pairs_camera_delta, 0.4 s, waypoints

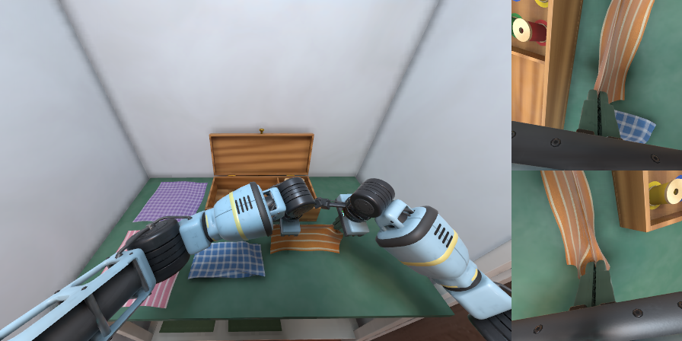R 274 183 571, 0 57 82, -1 -82 57, 1. L 92 180 567, 0 57 82, 1 82 -57, 2. Base. Head 0 38. Camera 609, 0 -79 -62

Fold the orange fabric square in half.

R: position x=+0 y=-40 z=+14 rotation rx=+5.9 ry=+0.0 rz=+0.0 grip=-1 | L: position x=+0 y=-39 z=+14 rotation rx=+6.0 ry=-0.2 rz=+0.2 grip=-1 | base forward=+0 left=+0 turn_left=+0.0 | head pan=-0.1 tilt=+0.0
